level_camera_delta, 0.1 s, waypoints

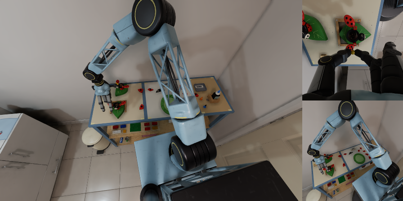R -328 741 507, 4 100 -1, 7 -1 -100, 7, tips 0 -16 175, 30 102 174, 0 14 178, -30 95 177. Camera 1773, 0 83 55, 100 0 0

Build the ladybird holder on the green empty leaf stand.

R525513467498496499493t500506498i500506495m500488496r500500500
